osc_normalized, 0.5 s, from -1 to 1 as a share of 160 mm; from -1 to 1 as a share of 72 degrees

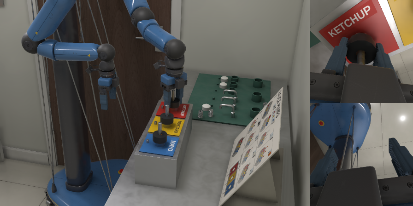R 162 -215 92, 0 0 -100, 0 -100 0, 94. L 457 -281 162, 0 0 -100, -65 -76 0, 48. Base. Camera 734 -1700 925, -21 86 -47, 97 24 1

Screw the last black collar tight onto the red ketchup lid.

[0.000, 0.000, 0.000, 0.000, 0.000, 0.000, -1.00, -0.001, 0.000, -0.004, 0.007, 0.004, -0.789, 0.20, 0.000, 0.000, 0.000]
